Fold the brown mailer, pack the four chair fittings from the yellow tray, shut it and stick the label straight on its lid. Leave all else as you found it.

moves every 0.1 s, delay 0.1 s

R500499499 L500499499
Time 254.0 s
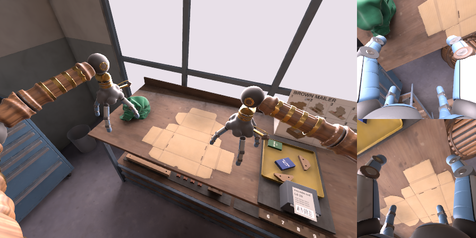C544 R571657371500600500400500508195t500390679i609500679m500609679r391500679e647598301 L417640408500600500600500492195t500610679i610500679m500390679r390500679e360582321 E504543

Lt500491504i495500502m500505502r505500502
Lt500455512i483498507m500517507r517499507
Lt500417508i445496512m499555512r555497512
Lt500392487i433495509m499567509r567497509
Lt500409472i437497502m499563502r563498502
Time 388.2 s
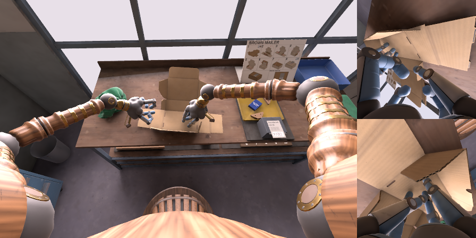C559 R520720381473596499404473496000t500529660i534506690m499538691r465505689e617600335 L458705385568570523433571479015t500500679i534500632m500466632r466500632e354616291 E498559

Ri512498502m500494499 L495499491
Ri520498502m500495499r485493502 L500500498499501500500
Ri514498502m500496499r486493502
Rt500501498i520498502
Rm500496499r488492503 L496505502500503500500
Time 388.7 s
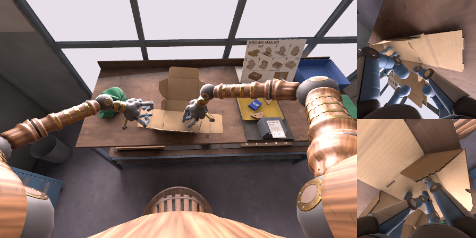C559 R520719381473596498404473496000t500528660i534506690m499537691r464505689e617600335 L457705383567571521432571479015t500500679i534500632m500466632r466500632e352615290 E498559

Rt500501499i519498502m500495499r488492503 L488513507500507500500
Ri514498501m500496499r489492503 L483520510500510500500
Ri512497501 L483521510500511500500
Rt500500499i511497500r489492502 L485523509500510500500
Rt500501499i509497500m500497499r489492502 L490525507500507501500e518511515
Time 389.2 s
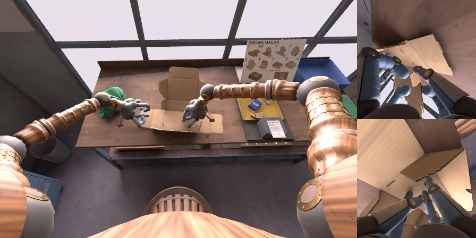C559 R520719381473596500404473496000t500528660i537506691m499536690r466504690e618600335 L448715387571570509430571492015t500500679i534500632m500466632r466500632e360624293 E498559

Rt500500499i509497500m500498499r490492502 L495523503500504501500e514508512
Rt500498501i508497499r490491502 L498515501
Ri514497500r491491502 L500509500
Rt500497503i512496499 L500508500
Rt500499501i514496500r493491502 L496500495
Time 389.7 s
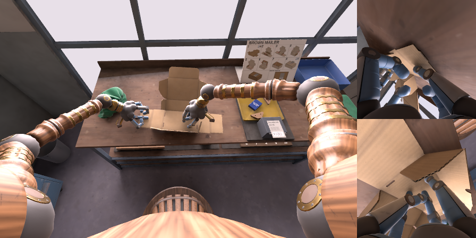C559 R520719381473596500404473496000t500526661i540506689m499535689r466504690e617600335 L447723388571570506430571494013t500499678i534500632m500466632r466500632e365627296 E498559

Rt500503498i510496500m500498500 L489484485
Rt500503498i508497501 L483478475500500500500e476487477
Ri506497502m500498500 L479485467500500499500e477491471
Ri505497502r497491500 L482494462e481497466
Ri504497502r490491501 L487498459e484499465
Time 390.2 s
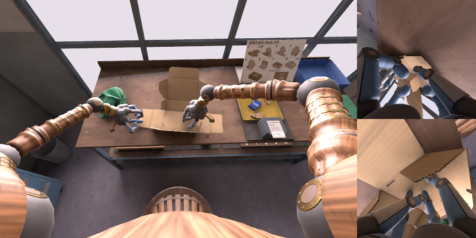C559 R520720381473596500404473496000t500527661i541505688m499535690r467504690e618600335 L438717374571570507430571494015t500500678i534500632m500466632r466500632e353623281 E498559

Ri504497502r499491500 L499501460499501499500e489501469
Ri503497502 L514504462e494503477
Ri502497502r490491501 L528506470e499505488
Ri502497502 L536508480e505506501
Ri502497502r490491501 L530507489e506506506
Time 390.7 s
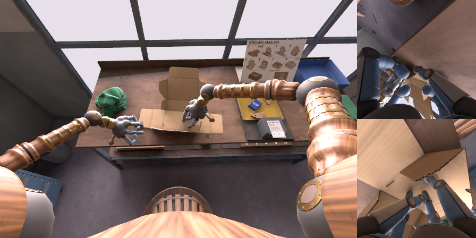C559 R520720381473596498404473496000t500527661i538505690m499535690r467504690e617601336 L447719357571570506430572494015t500500678i534500632m500466632r466500632e350624271 E498559

Ri502497501 L515503496e504504504
Ri503497501r498491499 Le501501502
Ri501497501r491491500
Rr490491500
Ri497497500r490491499
